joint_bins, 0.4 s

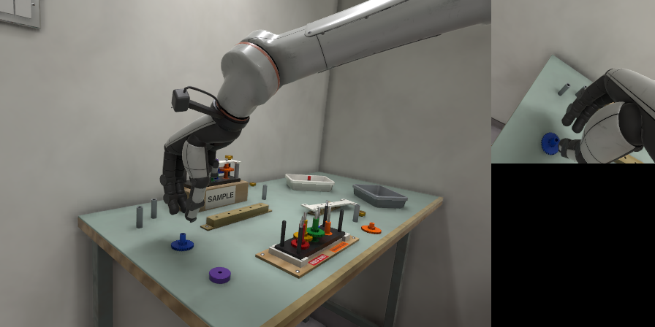R joints -56 14 94 -37 42 28, 469 534 881, 5 3 -100, 84 55 6, 20, tips 21 46 177, 33 87 178, 9 87 178, -14 57 94, -30 55 84. Torso joints 302. Base. Camera -83 515 1065, 97 -16 -17, -15 -99 7

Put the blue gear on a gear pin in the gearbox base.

128 129 130 126 124 132 37 128 128 128 128 128 128 128 128 128 128 128 128 128 128 128 128 128 128 128
